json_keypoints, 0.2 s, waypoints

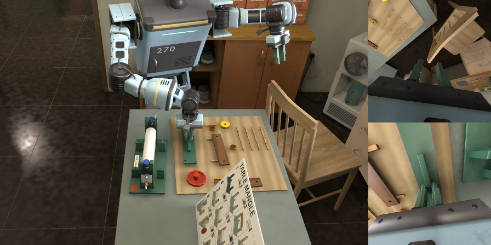R 555 -76 47, 0 0 -100, -27 -96 0, 13. L 447 385 310, 31 15 -94, -42 91 1, 33. Base. Camera 1631 -495 1128, -71 26 -65, 32 95 4
{"right": {"points": [555.0, -75.9, 167.3, 559.2, -60.2, 47.3, 550.5, -91.6, 47.3]}, "left": {"points": [409.2, 367.7, 422.8, 435.7, 409.5, 310.3, 457.6, 361.5, 310.0]}, "base": [0.0, 0.0, 0.000]}

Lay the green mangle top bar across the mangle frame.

{"right": {"points": [559.5, -86.8, 216.6, 562.3, -77.2, 96.6, 556.8, -96.5, 96.6]}, "left": {"points": [408.6, 367.8, 422.9, 435.2, 409.5, 310.5, 457.1, 361.5, 310.2]}, "base": [0.0, -0.1, 0.000]}
